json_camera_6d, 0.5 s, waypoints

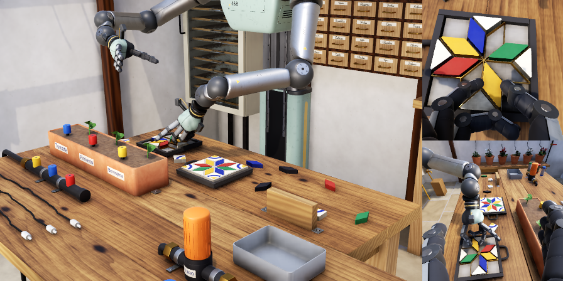R -266 -285 1891, 61 52 -60, -76 16 -63, 126, tips 0 -75 145, 23 74 147, 0 74 147, -23 74 147. L -113 -6 1927, -41 62 67, 70 -25 67, 22, tips 0 20 145, 23 -103 128, 0 -20 148, -23 22 98. Base. Camera 646, -2 -95 -32
{"right": {"position": [-0.266, -0.285, 1.891], "rotation": [0.233, -0.839, -0.493, -0.758, 0.161, -0.632], "gripper": 0.126, "thumb": [0.000, -0.075, 0.145], "index": [0.023, 0.074, 0.147], "middle": [0.000, 0.074, 0.147], "ring": [-0.023, 0.074, 0.147]}, "left": {"position": [-0.113, -0.006, 1.927], "rotation": [-0.585, -0.741, 0.330, 0.698, -0.253, 0.670], "gripper": 0.022, "thumb": [0.000, 0.020, 0.145], "index": [0.023, -0.103, 0.128], "middle": [0.000, -0.020, 0.148], "ring": [-0.023, 0.022, 0.098]}, "base": [0.000, 0.000, 0.000]}

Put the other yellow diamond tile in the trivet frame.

{"right": {"position": [-0.266, -0.285, 1.891], "rotation": [0.234, -0.838, -0.492, -0.758, 0.160, -0.632], "gripper": 0.126, "thumb": [0.000, -0.075, 0.145], "index": [0.023, 0.074, 0.147], "middle": [0.000, 0.074, 0.147], "ring": [-0.023, 0.074, 0.147]}, "left": {"position": [-0.113, -0.006, 1.927], "rotation": [-0.585, -0.741, 0.330, 0.698, -0.253, 0.670], "gripper": 0.042, "thumb": [0.000, 0.032, 0.144], "index": [0.023, -0.103, 0.129], "middle": [0.000, -0.028, 0.148], "ring": [-0.023, 0.022, 0.098]}, "base": [0.000, 0.000, 0.000]}
